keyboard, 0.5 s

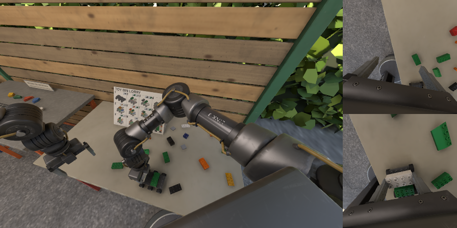R -145 633 209, 0 100 0, 26 0 96, 63. L -419 522 219, 0 100 0, 63 0 78, 110. Base. Camera 712, 0 70 72, 100 0 0

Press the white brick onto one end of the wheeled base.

R> f20 w2 x11
